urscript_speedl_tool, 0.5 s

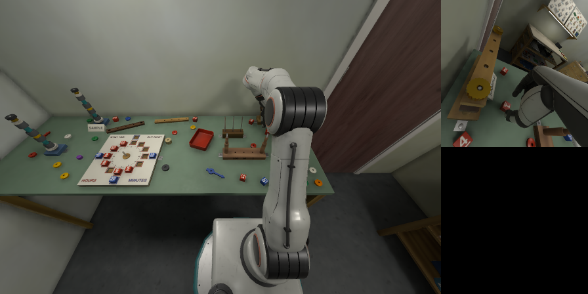R 283 567 629, 0 100 -1, 94 0 -34, 25, tips 21 35 177, 21 99 178, 9 62 105, -14 57 94, -30 55 84. Base. Head 0 50. Camera 1410, 0 77 64, 100 0 0

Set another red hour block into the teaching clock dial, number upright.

speedl(in_tool([-0.002, -0.003, 0.002, 0.00, 0.00, 0.00]), a=5)
rq_move(214)
set_thumb([0.000, 0.005, 0.000])
set_index([0.001, -0.006, 0.000])
set_middle([0.000, 0.000, 0.000])
set_ring([0.000, 0.000, 0.000])
set_little([0.000, 0.000, 0.000])
set_base([0.000, 0.000, 0.000])
set_head([0.00, 0.00])
